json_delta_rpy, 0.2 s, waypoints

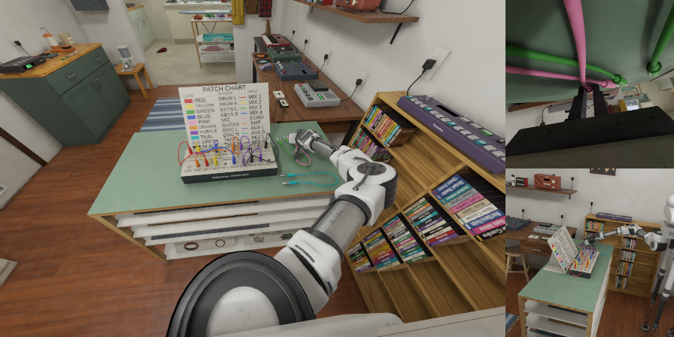R 950 -336 775, 78 -14 -60, 18 98 0, 13. Base. Camera 248 -10 1356, 66 -8 -75, -12 -99 0

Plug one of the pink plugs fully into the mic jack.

{"arm": {"position": {"x": 0.0, "y": 0.0, "z": 25.0}, "rotation": {"roll": 0.2, "pitch": 0.2, "yaw": 0.1}, "grip": 0.00}, "base": {"forward": 0.1, "left": 0.1, "turn_left": 0.0}}
